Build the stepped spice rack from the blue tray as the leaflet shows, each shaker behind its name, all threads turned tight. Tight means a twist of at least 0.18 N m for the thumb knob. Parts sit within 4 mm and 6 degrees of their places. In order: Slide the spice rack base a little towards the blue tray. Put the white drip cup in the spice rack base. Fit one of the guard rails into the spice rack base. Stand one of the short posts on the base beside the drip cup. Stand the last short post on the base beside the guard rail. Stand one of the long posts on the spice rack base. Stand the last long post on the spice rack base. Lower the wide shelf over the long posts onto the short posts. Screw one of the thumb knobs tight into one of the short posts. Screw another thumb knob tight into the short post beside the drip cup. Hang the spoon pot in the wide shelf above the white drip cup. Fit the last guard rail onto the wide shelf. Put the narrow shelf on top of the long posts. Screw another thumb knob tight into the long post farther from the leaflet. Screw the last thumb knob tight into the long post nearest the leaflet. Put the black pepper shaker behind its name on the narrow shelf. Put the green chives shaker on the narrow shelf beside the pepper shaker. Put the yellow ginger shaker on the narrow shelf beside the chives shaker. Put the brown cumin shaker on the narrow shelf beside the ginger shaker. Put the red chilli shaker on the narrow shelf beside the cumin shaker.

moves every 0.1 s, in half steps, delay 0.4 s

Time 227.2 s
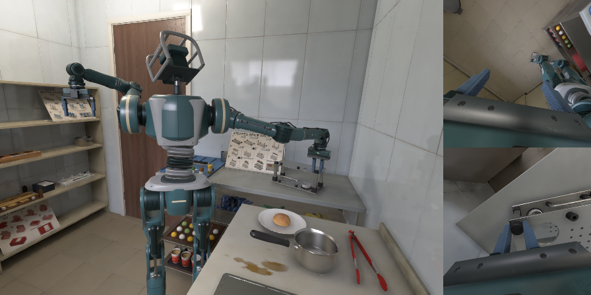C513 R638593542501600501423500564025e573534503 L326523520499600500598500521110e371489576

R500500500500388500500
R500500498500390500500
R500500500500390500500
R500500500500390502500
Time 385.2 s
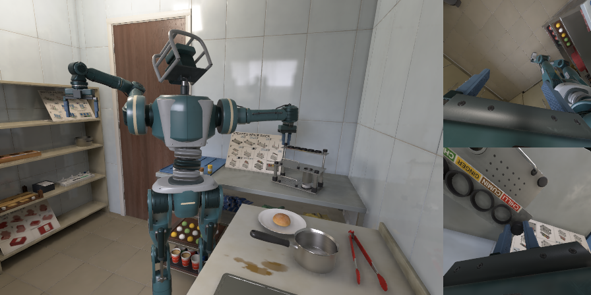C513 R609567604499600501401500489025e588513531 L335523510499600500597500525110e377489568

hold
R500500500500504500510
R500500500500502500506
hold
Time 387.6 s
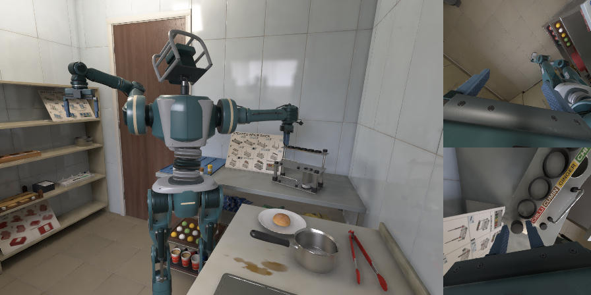C513 R609565604500600501504501400042e588513531 L335523510499600500597501525110e377489568

R408520506500474500500
R404522505500472500500
R404522505500472502500
R406522505500474502500
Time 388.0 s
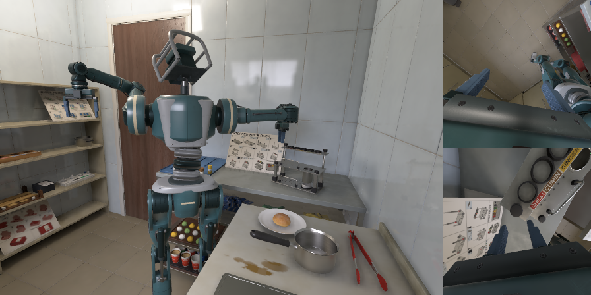C513 R596564605500600501516501401042e588514530 L335523510499600500597501525110e377489568

R406522505500474502500
R404522505500472500500
R406522505500472500500
R406522505500474502500
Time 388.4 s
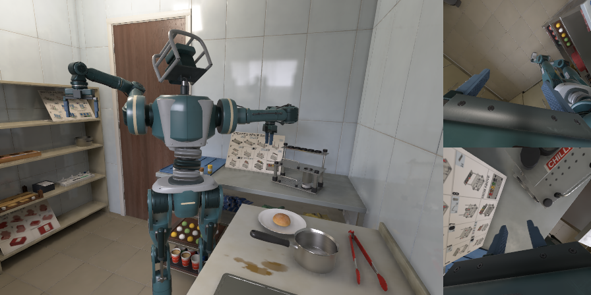C513 R576568606500600501536501407042e588513532 L335523510499600500597501525110e377489568

R406522507500474502500
R406522507500472500500
R404522505500472500500
R406522505500474502500
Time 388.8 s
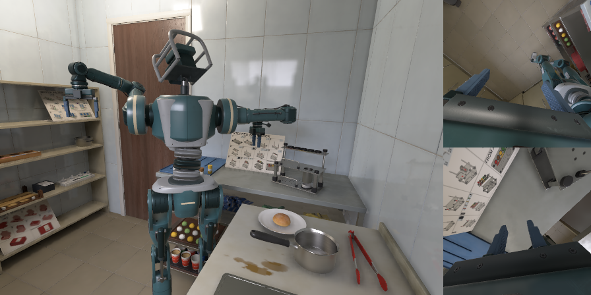C513 R556573607500600501554501416042e587515540 L335523510499600500597501525110e377489568

R406522505500474502500
R406522505502474500500
R404520505502472500500e464520574
R404520505500472500500
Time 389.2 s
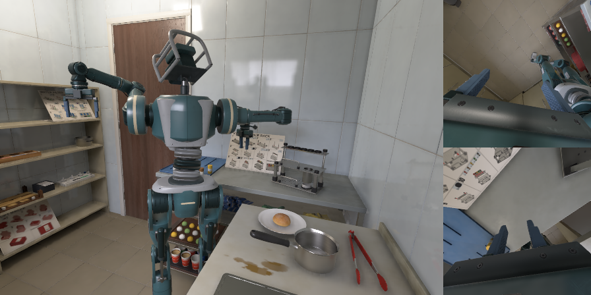C513 R535578609500600501570501428042e584519554 L335523510499600500597501525110e377489568

R406520507500474500500
R406524505500474502500
R406522505500472502500
R406522505500472500500
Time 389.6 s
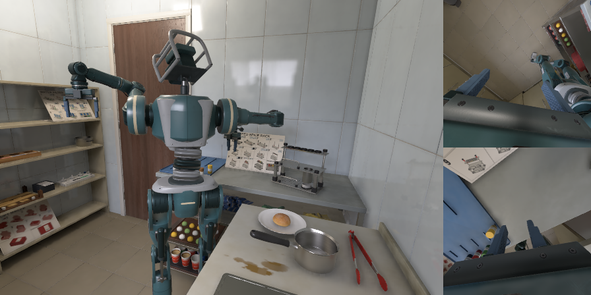C513 R514583610499600501583501444042e576524570 L335523510499600500597501525110e377489568

R406522505500474500500e427520561
R406522505500474502500e424518554
R406520507502474502500e423518548
R406522505502472500500e417518543
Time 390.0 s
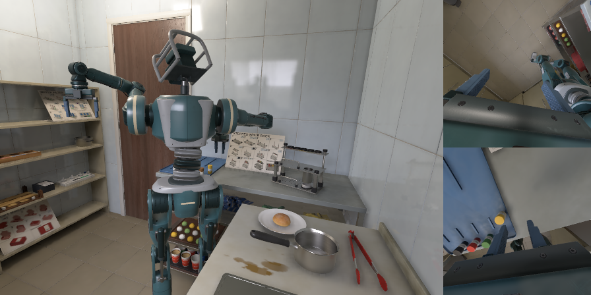C513 R491588611499600501593501464042e562530585 L335523510499600500597501525110e377489568

R406522505500472500500
R406522505500474500500
R406522505500474500500
R406520505502472502500
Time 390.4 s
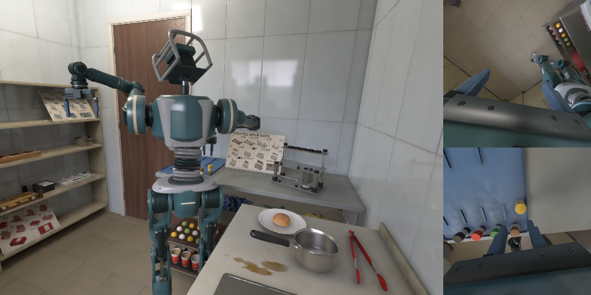C513 R474592612499600500598501481042e545534596 L335523510499600500597501525110e377489568

R406520505502472502500
R406522505500474500500e406506509
R404522505500474500500
R408520506502474502500
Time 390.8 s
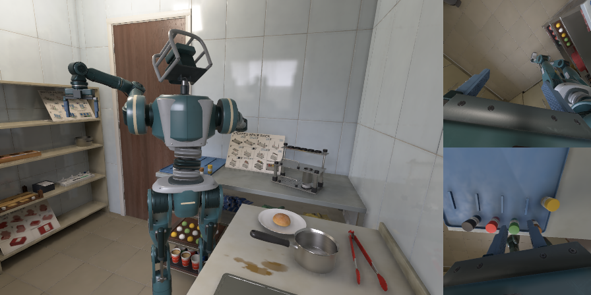C513 R451597614499600500600501504042e525538602 L335523510499600500597501525110e377489568

R419518503502476502500
R441514504502484500500
R463508503500490500500
R484504502
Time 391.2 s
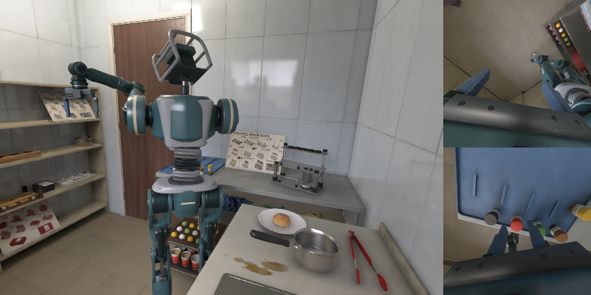C513 R433602615500600500598501521042e505540603 L335523510499600500597501525110e377489568

hold
hold
R500506500
R500514500
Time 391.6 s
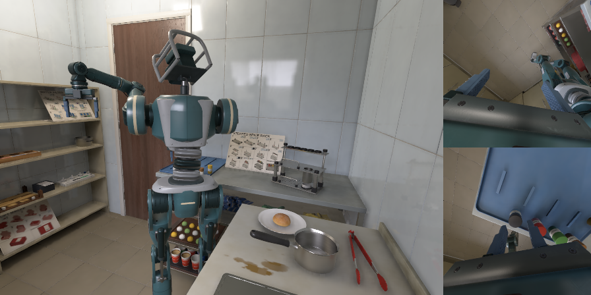C513 R421604615500600500595501532042e495541601 L335523510499600500597501525110e377489568

R502524500502498502500
R502532500
R502534500
R500528500
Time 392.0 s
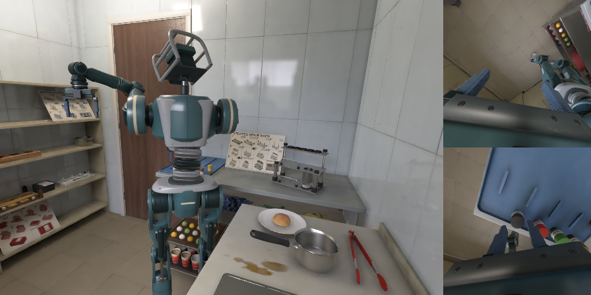C513 R421606615499600500595501532042e495542601 L335523510499600500597500525110e377489568

R498520500
R500512500
hold
hold
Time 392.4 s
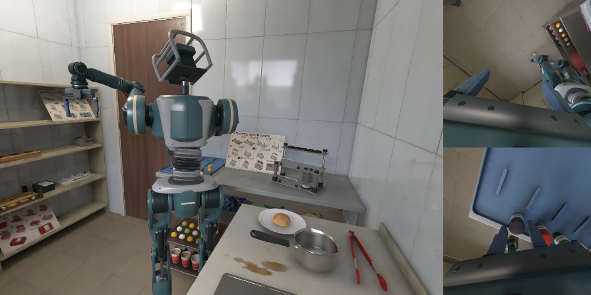C513 R421613615498600501594501533042e495545599 L335523510499600500597500525110e377489568

R500500500
hold
R500500500500500500460
hold
hold
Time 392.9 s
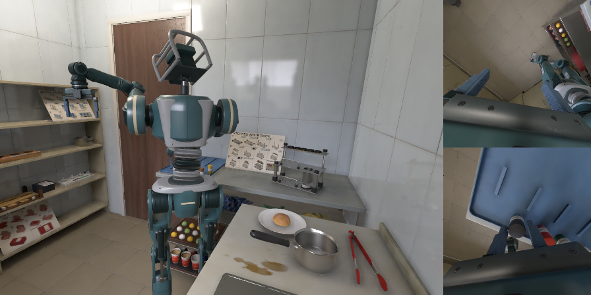C513 R421614615498600501594501533042e495546599 L335523510499600500597500525110e377489568

hold
R500498500
R500492500
R500482500e501484506
R500462500
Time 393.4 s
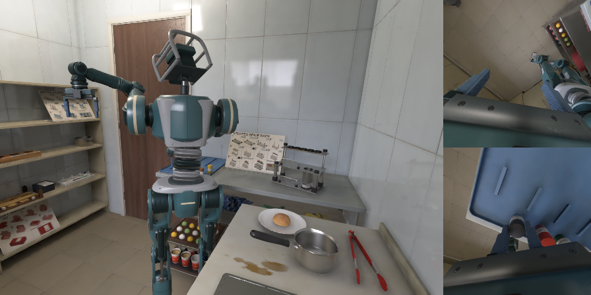C513 R421614615498600501594501533031e495546599 L335523510499600500597500525110e377489568

R502442500
R516428498500502500500
R531422494498504500500
R552424489498504500500
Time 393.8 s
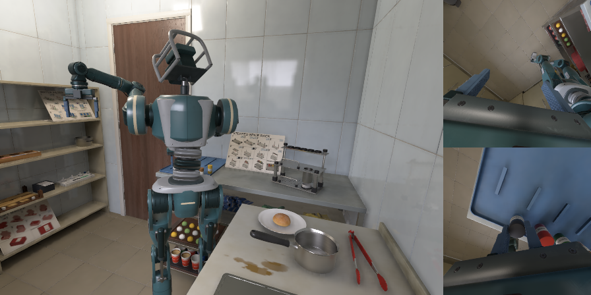C513 R421611615498600501594501533031e495543600 L335523510499600500597500525110e377489568

R569432485500506500500
R585448483500508500500e590472508
R595460481498510498500e595478501
R602472479498510498500e596484493
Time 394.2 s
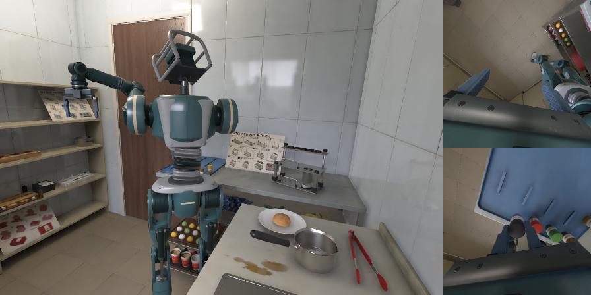C513 R426595614498600501595502531031e504536603 L335523510500600500597500525110e377489568

R604476478498510500500e603486484
R606478478498510500500
R608478478498510498500
R608480478498510498500
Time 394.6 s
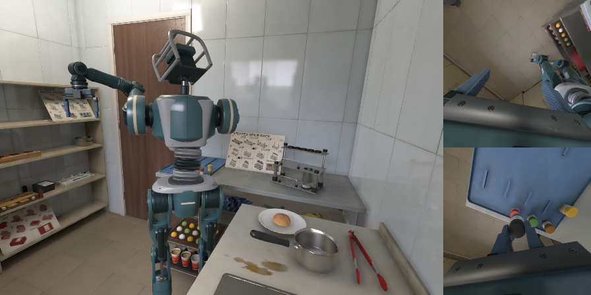C513 R445585611498600501597502525031e524531604 L335523510500600500597500525110e377489568

R606478480500510500500
R606478478498510500500
R606478478498510498500
R606480478498510498500
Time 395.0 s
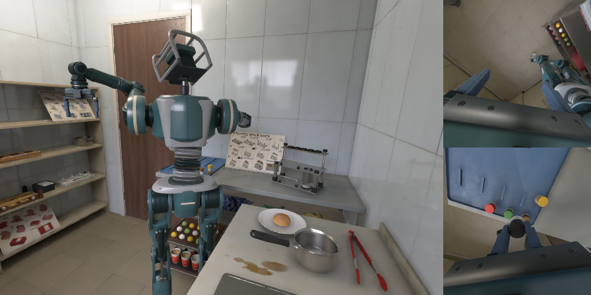C513 R468580606498600501598502518031e546529597 L335523510500600500597500525110e377489568

R606478478500510498500
R606478478500510500500
R606478480500510500500
R606478478498510498500
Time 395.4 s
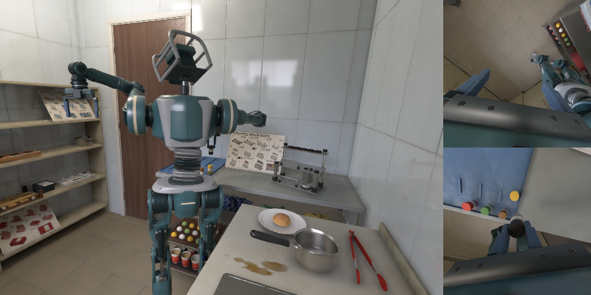C513 R490575601498600502599502511031e567525582 L335523510500600500597500525110e377489568

R604478480498510498500
R604478480500510500500
R606476480500510500500
R606476478500510498500e515488393
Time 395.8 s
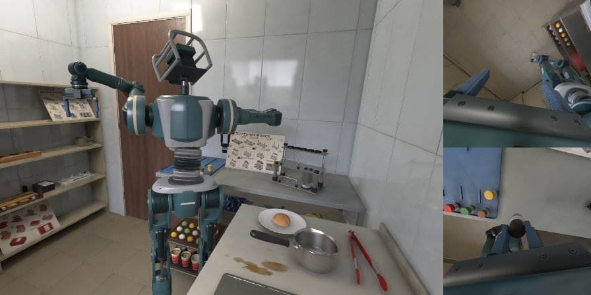C513 R513570597498600502600502503031e582519558 L335523510500600500597500525110e377489568

R606478480500510498500e505496404
R604478480498510500500
R604478478498510500500
R604476478500510498500
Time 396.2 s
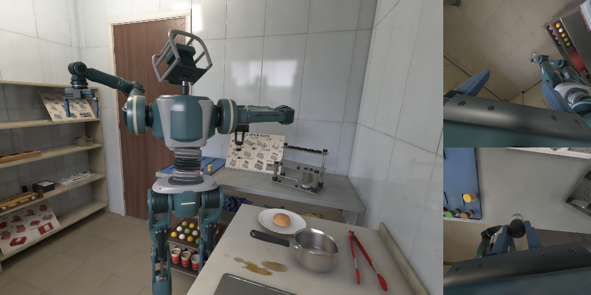C513 R536565592499600502600501496031e588515533 L335523510500600500597500525110e377489568

R606476478500510498500e490498442
R606478480500510498500e490500454
R606478480500510498500e492504467
R606476480500510498500
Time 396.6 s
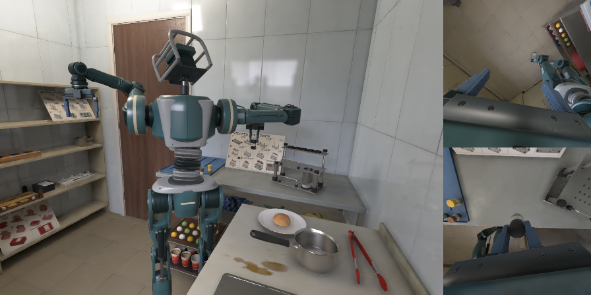C513 R559560588499600502599502489031e587513515 L335523510499600500597500525110e377489568

R604478480500510500500
R604478480498510500500e495480489
R604478480498510498500e496470497
R606476480500510498500
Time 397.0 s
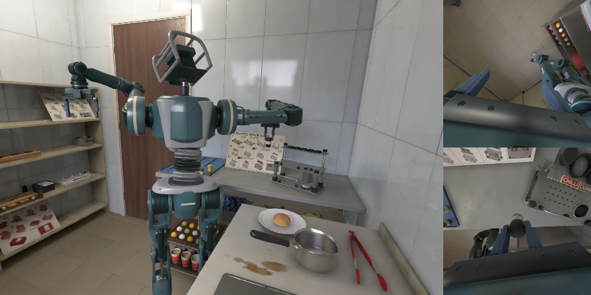C513 R582555583499600502598501482031e585514507 L335522510499600500597500525110e377489568

R606476480500510498500
R606480480500510498500
R605480482500510498500
R605480482500510498500
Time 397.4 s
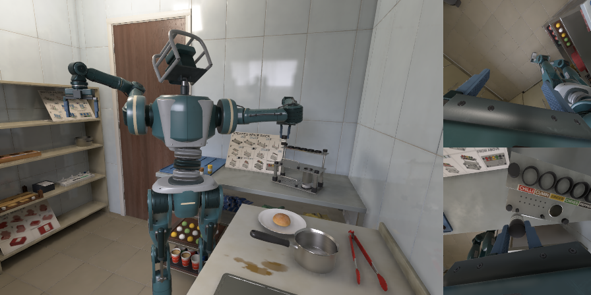C513 R604551578499600502597501474031e585509506 L335523510500600500597500525110e377489568

R603482482500508498500
R597488483498508498500
R584498487498508498500
R558522492498506498500
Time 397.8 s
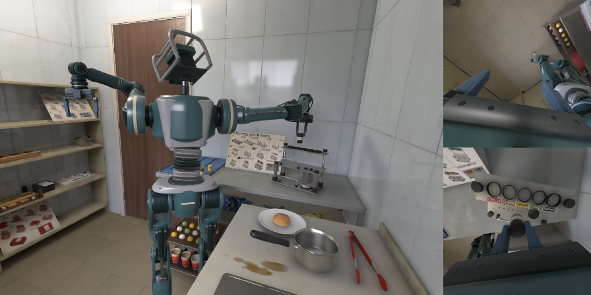C513 R627546573499600503594502467031e586508513 L335523510500600500597500525110e377489568

R531542496
R514542502
R504532503
R498518502
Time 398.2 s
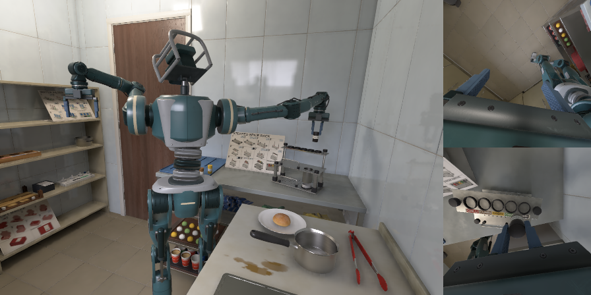C513 R646545569499600503592502462031e588507526 L335523510500600500597500525110e377489568

hold
R500500500
hold
hold
